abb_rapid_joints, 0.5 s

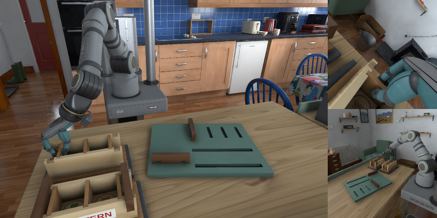R joints 28 34 15 93 -55 55 107, 499 -232 78, 2 1 -100, 1 -100 -1, 3, tips 13 30 104, 18 45 105, 3 46 105. Torso joints 522. Base. Camera 1011 -69 444, -86 24 -45, 27 96 0
MoveAbsJ [28.3,34.0,14.7,93.2,-55.5,55.2,106.9], vmax, fine, tool0;
g_MoveTo 3.3;
Set_thumb [12.7,29.6,104.2];
Set_index [18.1,45.3,105.2];
Set_middle [3.1,45.9,105.0];
Set_torso [522.4];
Set_base [0.0,0.0,0.0];

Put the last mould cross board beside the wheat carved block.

MoveAbsJ [28.3,34.0,14.7,93.3,-55.4,55.2,106.8], vmax, fine, tool0;
g_MoveTo 9.1;
Set_thumb [12.8,27.5,104.3];
Set_index [18.1,49.0,105.5];
Set_middle [3.0,49.5,105.7];
Set_base [0.0,0.1,0.0];
